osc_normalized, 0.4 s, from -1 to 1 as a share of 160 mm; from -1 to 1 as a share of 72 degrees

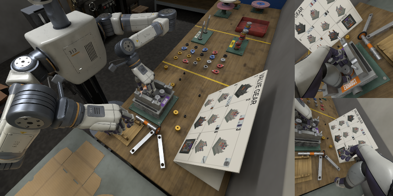R 552 -190 252, 9 6 -99, 59 80 10, 55, tips 15 11 124, 24 79 125, 6 83 125, -10 40 66, -21 39 60. L 459 60 114, 1 -1 -100, -100 0 -1, 32, tips 15 -23 125, 24 -71 126, 6 -70 126, -10 -42 59, -22 -41 54. Camera 766 -271 657, -40 44 -80, 80 60 -6

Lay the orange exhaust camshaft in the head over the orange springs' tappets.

[-0.053, 0.394, -0.297, 0.059, -0.062, 0.183, 0.39, 0.001, 0.062, 0.000, 0.001, -0.049, 0.001, 0.000, -0.056, 0.000, 0.000, 0.000, 0.000, 0.000, 0.000, 0.000, -0.009, 0.197, 0.299, 0.000, 0.000, 0.000, 0.31, 0.000, 0.000, 0.000, 0.000, 0.007, -0.001, 0.000, 0.006, -0.001, 0.001, 0.001, 0.019, -0.001, 0.000, 0.010]
